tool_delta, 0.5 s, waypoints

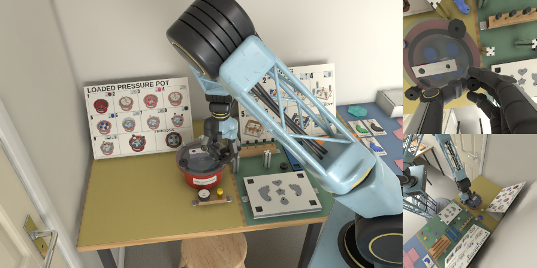R 35 834 888, 1 100 0, 99 -1 -10, 23, tips 0 -16 175, 30 4 173, 0 30 179, -30 4 173. Camera 974, -3 64 77, 100 4 0

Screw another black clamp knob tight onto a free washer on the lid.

R503501499501499563485t500522490i500501500m500470490r500501500
